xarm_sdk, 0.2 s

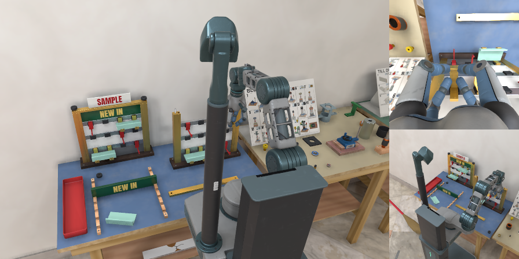R 538 -155 255, 8 1 -100, 67 74 6, 25, tips 0 -24 156, 23 0 156, 0 20 155, -20 0 155. Base. Camera -700 415 1096, 80 -24 -55, -28 -96 2
arm.set_servo_cartesian([538.1, -154.8, 254.7, 176.5, 3.1, 137.4])
arm.set_gripper_position(130)
arm.move_thumb(0.0, -24.0, 156.3)
arm.move_index(22.7, 0.0, 156.3)
arm.move_middle(0.0, 19.6, 154.5)
arm.move_ring(-20.3, 0.0, 154.5)
base.move(0.0, 0.0, 0.0)

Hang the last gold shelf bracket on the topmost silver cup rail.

arm.set_servo_cartesian([540.3, -154.3, 250.6, 176.4, 3.2, 137.4])
arm.set_gripper_position(49)
arm.move_thumb(0.0, -12.6, 151.1)
arm.move_index(4.9, 0.0, 147.9)
arm.move_middle(0.0, 1.1, 144.1)
arm.move_ring(-4.0, 0.0, 146.1)
